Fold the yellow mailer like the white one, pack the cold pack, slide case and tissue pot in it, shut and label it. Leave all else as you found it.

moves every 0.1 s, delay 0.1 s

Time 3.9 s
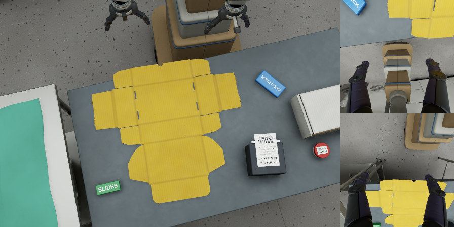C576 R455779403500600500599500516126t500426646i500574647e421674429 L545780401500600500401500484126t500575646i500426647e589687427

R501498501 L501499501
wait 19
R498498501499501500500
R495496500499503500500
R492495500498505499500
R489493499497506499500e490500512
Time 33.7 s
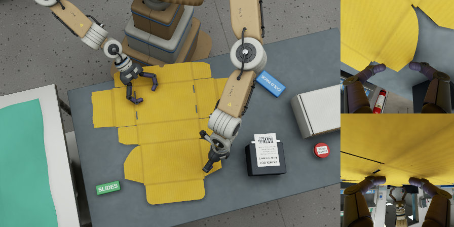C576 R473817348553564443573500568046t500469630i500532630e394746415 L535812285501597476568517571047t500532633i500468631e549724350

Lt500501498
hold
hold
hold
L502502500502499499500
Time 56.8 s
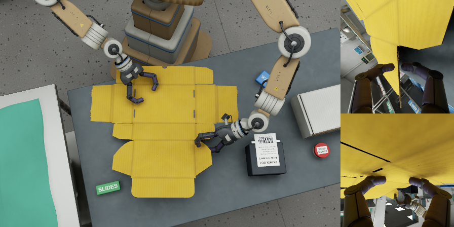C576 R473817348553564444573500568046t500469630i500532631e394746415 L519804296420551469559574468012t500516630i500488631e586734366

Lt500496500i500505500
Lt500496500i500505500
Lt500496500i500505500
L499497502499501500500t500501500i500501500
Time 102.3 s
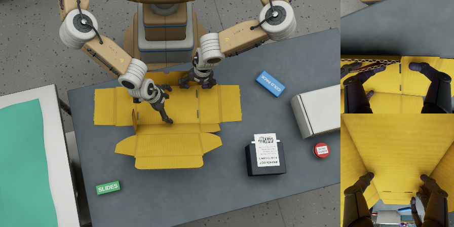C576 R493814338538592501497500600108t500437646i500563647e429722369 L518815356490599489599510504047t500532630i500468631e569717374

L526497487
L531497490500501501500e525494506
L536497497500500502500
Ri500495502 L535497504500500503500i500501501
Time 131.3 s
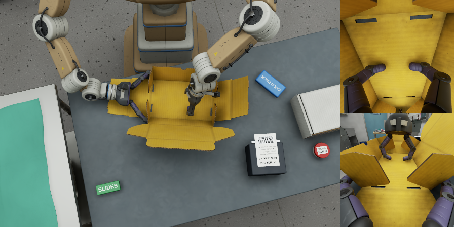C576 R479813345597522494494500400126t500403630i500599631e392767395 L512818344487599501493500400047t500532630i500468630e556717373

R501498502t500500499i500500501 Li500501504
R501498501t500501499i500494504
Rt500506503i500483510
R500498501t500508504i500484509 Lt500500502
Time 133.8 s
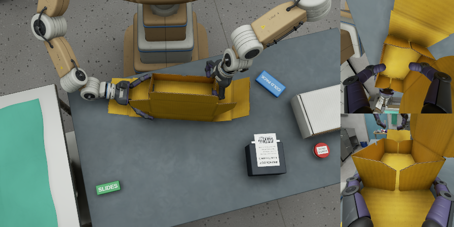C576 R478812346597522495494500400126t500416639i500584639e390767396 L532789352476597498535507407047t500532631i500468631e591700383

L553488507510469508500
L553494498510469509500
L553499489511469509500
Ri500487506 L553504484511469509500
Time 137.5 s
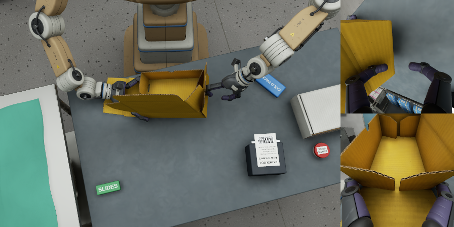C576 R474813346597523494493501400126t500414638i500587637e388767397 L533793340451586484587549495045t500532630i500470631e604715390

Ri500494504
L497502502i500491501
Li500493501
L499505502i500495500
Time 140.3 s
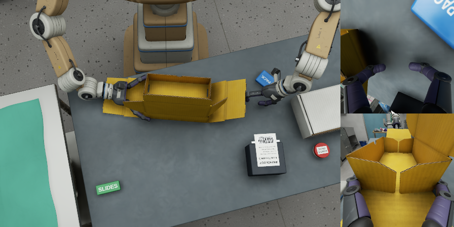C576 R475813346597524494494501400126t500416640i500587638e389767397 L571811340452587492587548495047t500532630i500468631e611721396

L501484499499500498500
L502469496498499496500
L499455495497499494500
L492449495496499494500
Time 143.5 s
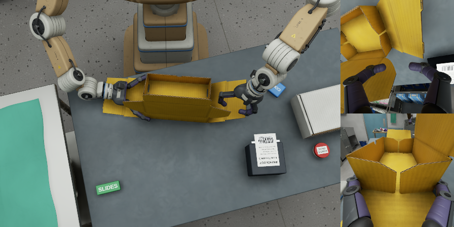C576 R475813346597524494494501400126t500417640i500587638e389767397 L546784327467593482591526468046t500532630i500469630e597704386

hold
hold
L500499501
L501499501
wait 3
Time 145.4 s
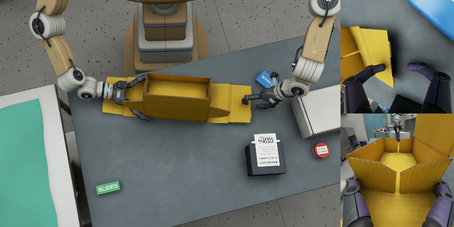C576 R475813346597523494494501400126t500414639i500588637e389767397 L571814338453588493588546493043t500529629i500469630e607724393

Rt500505502i500495503 Lt500505502
Ri500494503 L498505504t500506502
Ri500493504 L492500505501501503500t500507503
Rt500499500i500497502 L485494506t500507503
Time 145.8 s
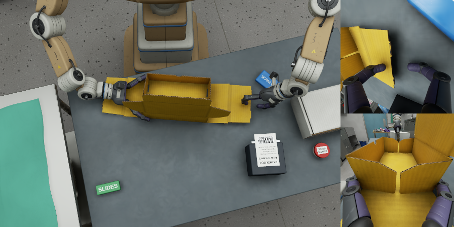C576 R475813346597523494494501400126t500416639i500588637e389767396 L570814339454589493589545493047t500532630i500469630e607723393

Rt500501501i500495503 L478491508501502503500
Rt500504503i500491505 L475489506e497493497
Rt500507503i500489505 L477488505501501503500t500498499e496495496
Rt500505502i500492504 L480487504501500504500t500497499e498499497
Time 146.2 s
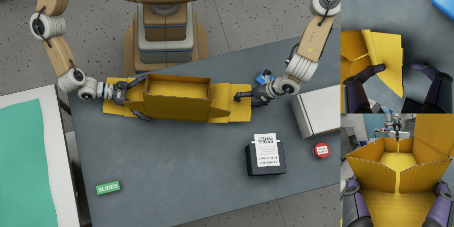C576 R475813346597524494494501400126t500414639i500587638e389767397 L562811340452588495588548492050t500536631i500469630e607722393

Rt500504502i500495503 L483481503501500506500t500497499e500496500
Rt500503502 L485473502500500507500
Rt500506504i500491505 L481470502500500508500
Ri500491504 L475473503501500508500
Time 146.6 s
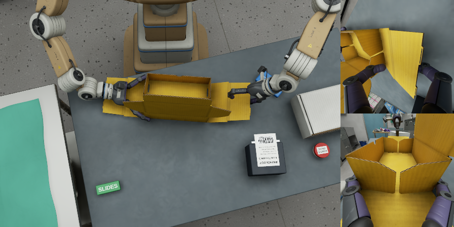C576 R475813346597524494494501400126t500414639i500588638e389767397 L554803341445583496583555493047t500533630i500469630e609720393

Rt500504502i500494503 L472479503501500506500
Rt500503501i500497502 L472487504
Rt500502501i500499501 L473492504
Rt500501501 L474494503499500498500
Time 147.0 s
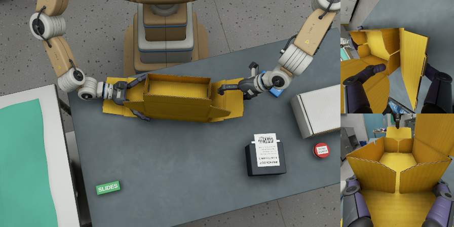C576 R475813346597524494494501400126t500415639i500588637e389767397 L543795342439579496579560493047t500533630i500469630e608718393

Rt500502501i500497502 L474494503499500495500
Rt500502501 L474492503499500493500
Rt500502501i500498501 L473491503499500490500t500499500
Rt500501501i500499501 L471492504499500488500
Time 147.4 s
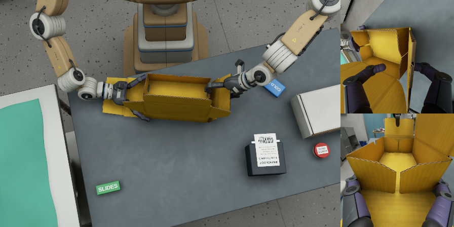C576 R475813346597524494494501400126t500414639i500589637e389767397 L532793343446584496584554493047t500533630i500469630e604717389

L470493504499501488500
L474493504499500489500
Rt500501500i500498501 L492489502499500491500e480484490
Rt500501500e503499498 L511484500499500494500t500497499e496482500
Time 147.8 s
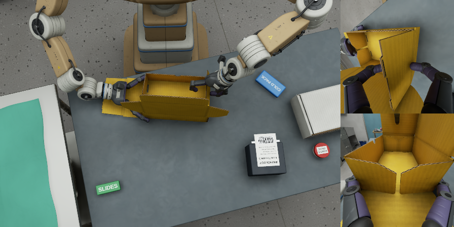C576 R475813346597523494494501400126t500413639i500590636e389767397 L522790344461592494592538492049t500535631i500469630e591712381

L529478499500500496500t500497499
L539473498500500497500
Rt500504503i500493504 L544474497t500498500
Rt500506504i500490505 L548481497t500499500
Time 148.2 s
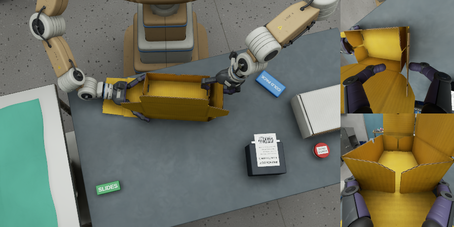C576 R475813346597523494494501400126t500413638i500590636e389767397 L534781342467594494594533492046t500531630i500469630e594704384

Rt500507504i500490505 L551492497
Rt500505503i500493504 L550501497501500501500t500501500
Rt500503501i500496502 L544505498501500502500
Rt500502501i500498502 L534505499e509500508
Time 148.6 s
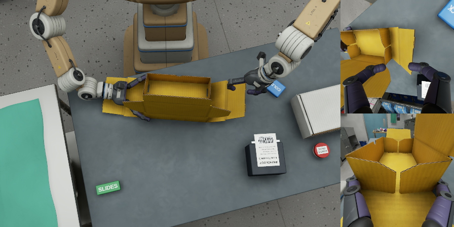C576 R475813346597524494494501400126t500414639i500588637e389767397 L557779341465593495593535492046t500531630i500469630e606703393

Rt500501501i500498501 L519503500500500501500t500501500
Rt500501501i500498501
Ri500498501
Ri500499501
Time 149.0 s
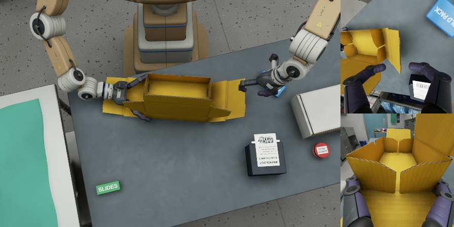C576 R475813346597524494494501400126t500413639i500589637e389767397 L562780340464593495593536492047t500532630i500469630e608703395

Rt500501500
hold
L505503501
Ri500498501 L515510499500499502500
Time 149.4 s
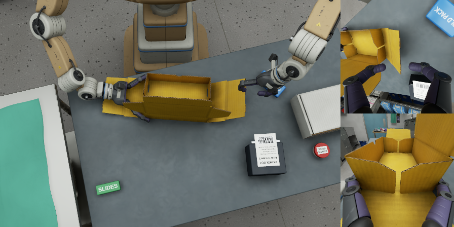C576 R475813346597524494494501400126t500413638i500590636e389767397 L563780340464593495593536492047t500532630i500469630e608703395

Ri500497502 L524518498499499505500
Rt500502501i500496502 L531524497499499507500
Rt500503502i500495503 L528530498500498506500
L516534500500499504500
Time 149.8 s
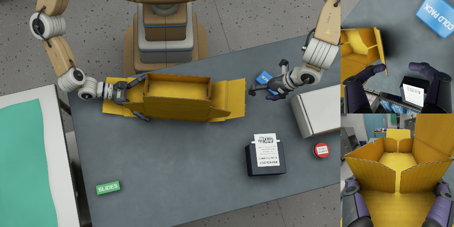C576 R475813346597524494493501400126t500413638i500590637e389767397 L573790339457590494590543493047t500532630i500469630e611708397

Rt500504502i500495503 L504536501499499502500
Rt500503502 L495536501
Rt500502501i500497501 L487525502
Ri500498501 L479509503500500500500
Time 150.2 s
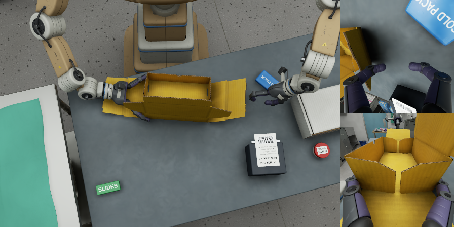C576 R476813346597524494494501400126t500414639i500589637e389767397 L575806339454589494589545494047t500532630i500469630e611717395

Rt500501501i500499501 L473492504500500501500
Rt500503502i500497502 L469480504499500502500
Rt500505503i500493504 L466475503499499502500
Rt500504502i500494503 L464476502498499502500e497491496
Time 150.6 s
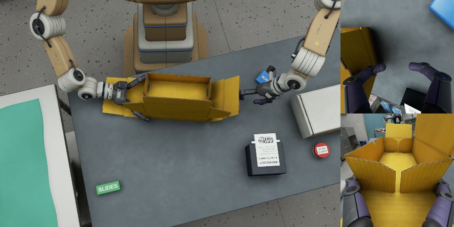C576 R475813346597524494494501400126t500413639i500590636e389767397 L563802340453588493588547494047t500532630i500469630e610718395

Rt500502501i500496502 L461480502498499501500
Ri500498502 L460485503498499499500
Rt500501500i500499501 L459489503
Ri500498501 L458492503499500499500
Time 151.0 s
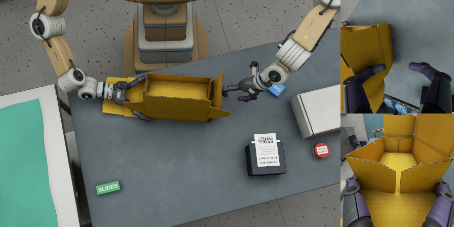C576 R475813346597523494494501400126t500414639i500590637e389767397 L546795340453588490588547494046t500532630i500469630e608715393

L459496504498500498500
Rt500500501 L462499503498499498500
Rt500503502i500494503 L469505502498499497500
Rt500507504i500489506 L478512501497499496500i500498501
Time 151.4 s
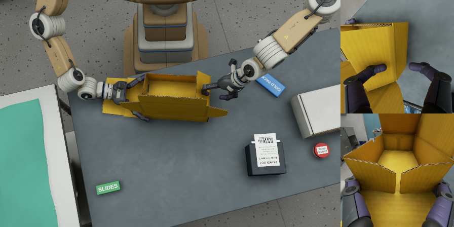C576 R475813346597524494493501400126t500413638i500590636e389767397 L530794341456589487590544494044t500532630i500471629e601715387

Rt500506503i500492505 L486515501496499496500i500496502e484504489
Ri500492505 L492514500497499495500i500495502
L496510500498499496500
Rt500503502i500493504 L499505501i500495502
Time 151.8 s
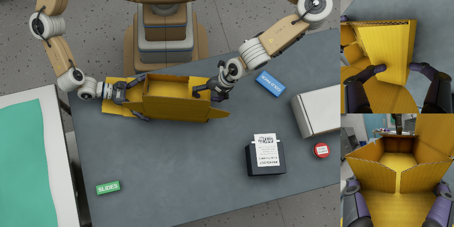C576 R475813346597523494493501400126t500415639i500589637e389767397 L524800340462591483592538493046t500532630i500469630e594717382

Rt500502501i500495502
Rt500501501i500497502
Ri500498501
Rt500502501i500497502 L500501500499500498500
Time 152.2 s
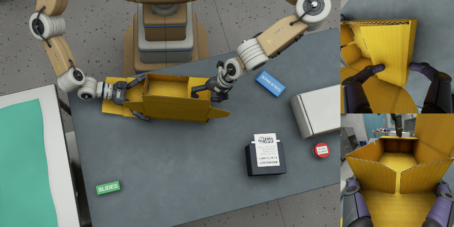C576 R475813346597523494493501400126t500414639i500589637e389767397 L524801340462591483593537494049t500532630i500467631e593717382

L499505499498500496500i500500501
Rt500502501i500497502 L498509498497500493500
L498512499496500490500
Rt500502501i500495503 L498513499496499490500i500501501
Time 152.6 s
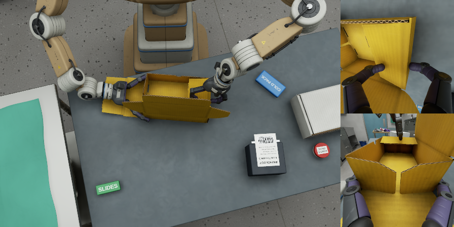C576 R475813346597523494493501400126t500414639i500590636e389767397 L524804339469593480595530492049t500532630i500467631e590718380

L499511499497499491500
L501508500498499493500i500502501
hold
hold
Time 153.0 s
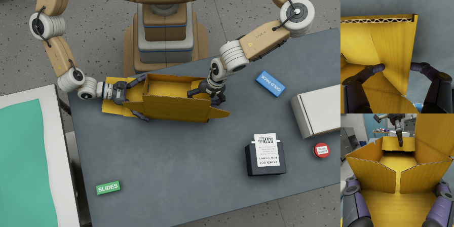C576 R475813346597523494493501400126t500414639i500589637e389767397 L524808339480595476598519493049t500532630i500467631e583718377

Li500502500
Li500503500
L501501501500500498500
L501503500500500495500
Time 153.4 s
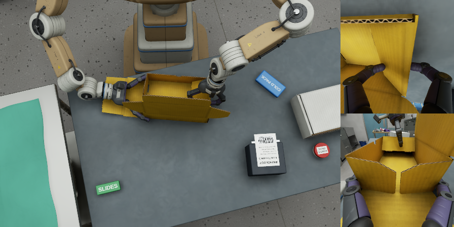C576 R475813346597523494493501400126t500414639i500589637e389767397 L524808339480595476598518493048t500532630i500467631e582719377

L501506499499500492500i500502499
L501508499499500490500
L502509499499500490500
L503508500499500492500
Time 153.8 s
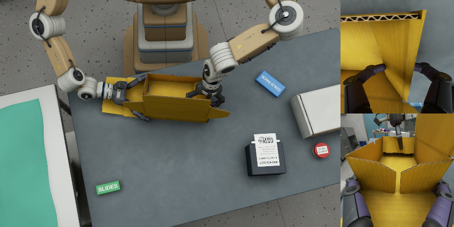C576 R475813346597523494493501400126t500414639i500589637e389767397 L524812338492597475599507492046t500532630i500469630e576719375

L503508500499500495500
L503509501
L504508501500500498500
L505506501
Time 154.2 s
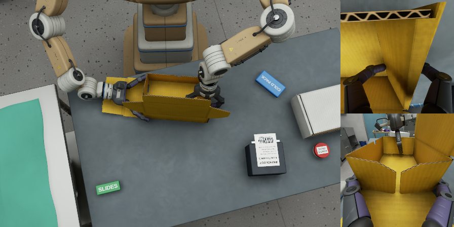C576 R475813346597523494493501400126t500414639i500589637e389767397 L526816338498597475600500492046t500532630i500469630e570721374

L504505501499500499500
L504504501499500499500
L504502501
L503500501500500499500
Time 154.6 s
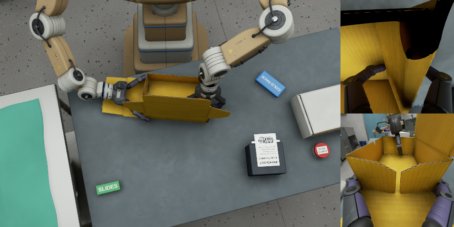C576 R475813346597523494493501400126t500414639i500589637e389767397 L527818337500597474600498492046t500532630i500469630e570722374

L503500501i500500501
hold
hold
Ri500497502
hold
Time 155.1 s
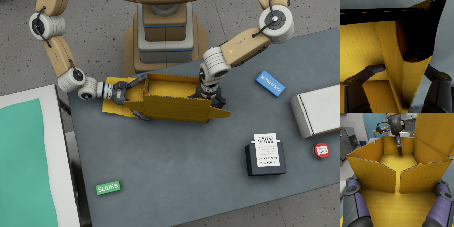C576 R475813346597523494494501400126t500414639i500589637e389767397 L528818337500597474600498492047t500532630i500468630e570722374

L502500501
Rt500501501i500498502
Ri500498501
Rt500500501 Li500501502
Rt500501500i500498501
Rt500501500
hold
Rt500499500 Li500499502
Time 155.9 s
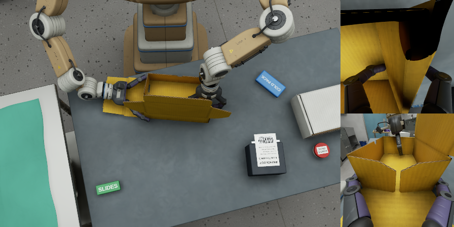C576 R475813346597523494494501400126t500414639i500589637e389767397 L528818337500597474600498492046t500532630i500469630e570722374

Ri500499500
hold
Rt500501500 Li500498502
hold
Li500497502
Ri500498501
Rt500504502i500494504
Rt500506503i500491505 Li500497502
Ri500491505
Rt500504502i500493503 Li500496502
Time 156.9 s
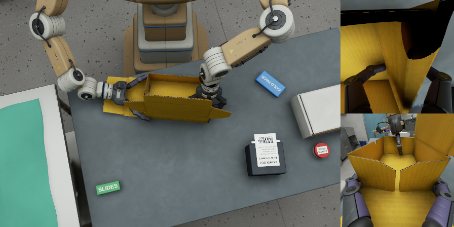C576 R475813346597523494493501400126t500415639i500587638e389767397 L528818337500597474600498492046t500532630i500470630e570722374

Rt500502501i500496502
Rt500501501i500498501
hold
Rt500503502i500496502 Lt500489500i500499500
Ri500497502 Li500500501
Rt500502501i500498501 Lt500494500i500500501
Rt500501500i500500501 Lt500498500i500500501
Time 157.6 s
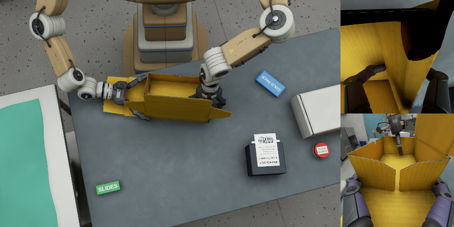C576 R475813346597523494494501400126t500414639i500587638e389767397 L528818337500597474600498492038t500525630i500469630e570722374

hold
Rt500500501i500500501 Lt500499500
Rt500499500i500499500 Lt500499500
Lt500498500
Ri500499500
Rt500501500 Lt500498498i500507498
Lt500494496i500516495
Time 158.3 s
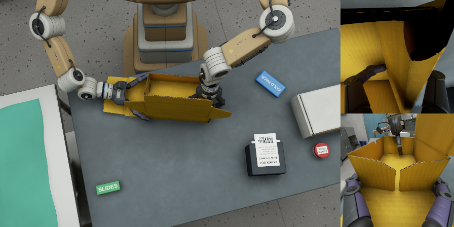C576 R475813346597523494494501400126t500413638i500588637e389767397 L528818337500597474600498492035t500522630i500470630e570722374

Lt500490494i500522491
Li500517493
Lt500492497i500510497
Rt500502501i500498501 Lt500496499i500503500
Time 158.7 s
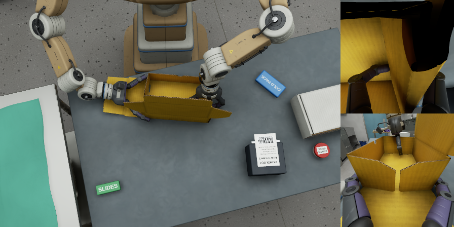C576 R475813346597523494494501400126t500413638i500588637e389767397 L528818337500597474600498493024t500520628i500479628e570722374

hold
Ri500497502
Rt500503502i500497502 Lt500495499i500506499
Ri500495503 Li500505499
Ri500496502 Lt500494498i500507498
Rt500502501i500497501 Lt500493497i500508497
Rt500501501i500499501 Lt500492496i500510496
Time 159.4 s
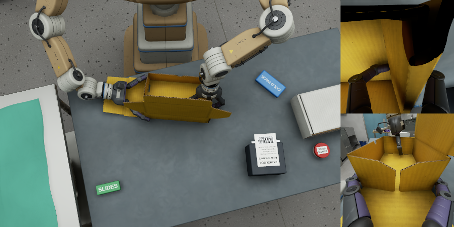C576 R475813346597523494494501400126t500414639i500588637e389767397 L528818337500597474600498492024t500519630i500478629e570722374

Rt500501500 Lt500491496i500513495
Ri500499501 Lt500490495i500514494
Rt500501500 Lt500489494i500516492
Ri500499500 Li500514493
Rt500501501i500498501 Lt500494497i500508497
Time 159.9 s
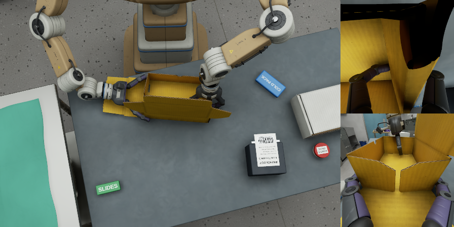C576 R475813346597523494494501400126t500413638i500589637e389767397 L528818337500597474600498492021t500517629i500480629e570722374

Rt500503502i500496502 Lt500494497i500508497
Rt500506504i500491505 Lt500496499i500504499
hold
Rt500505503i500493504 Lt500495498i500506498
Rt500503501i500496502 Lt500494496i500508496
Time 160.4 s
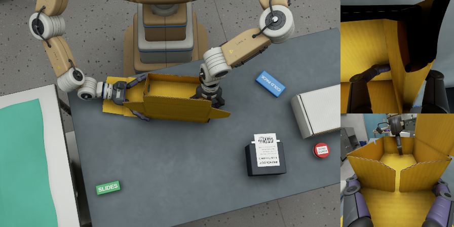C576 R475813346597523494494501400126t500414639i500588638e389767397 L528818337500597474600498492021t500517629i500480629e570722374

Rt500502501i500498501 Lt500492495i500511494
Rt500501501i500499501 Lt500491495i500513494
Rt500501501i500499501 Lt500490495i500515493
Ri500498501 Lt500489494i500515492
Ri500498501 Lt500487494i500517492
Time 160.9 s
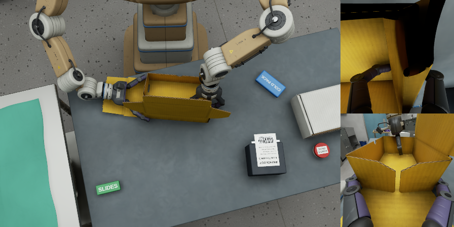C576 R475813346597523494494501400126t500413639i500589637e389767397 L528818337500597474600498492018t500516629i500482628e570722374

Rt500501501 Lt500487494
Rt500501500i500499501
Lt500489495i500515492
Lt500489496i500514493
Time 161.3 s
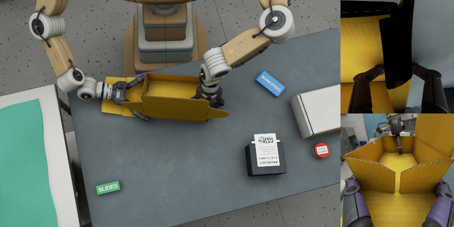C576 R475813346597523494494501400126t500412638i500590636e389767397 L528818337501597474600497493007t500511627i500487627e570722374

Rt500503502i500496503
Rt500506504i500491505 Lt500489495i500514492
Rt500507504i500490505
Lt500488494i500515491
